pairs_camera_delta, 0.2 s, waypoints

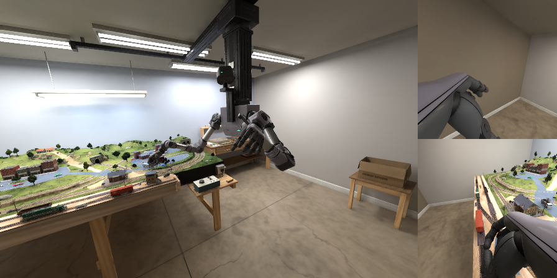R -458 225 1151, 17 87 -47, -99 16 -5, 0, tips 15 39 108, 21 53 110, 5 44 71, -11 40 63, -27 38 57. L 109 33 528, -65 74 -16, -11 12 99, 96, tips 15 12 123, 26 -105 124, 5 -106 125, -16 -106 122, -40 -102 103. Base. Camera 566, -6 -98 -19

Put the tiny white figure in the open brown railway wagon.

R: position x=+1 y=+0 z=+0 rotation rx=+0.0 ry=+0.1 rz=+0.1 thumb thumb_x=+0 thumb_y=+2 thumb_z=-1 index index_x=-1 index_y=-2 index_z=+0 middle middle_x=+0 middle_y=+0 middle_z=+0 ring ring_x=+0 ring_y=+0 ring_z=+0 little little_x=+0 little_y=+0 little_z=+1 | L: position x=+0 y=+0 z=+0 | base forward=+17 left=-10 turn_left=+0.1
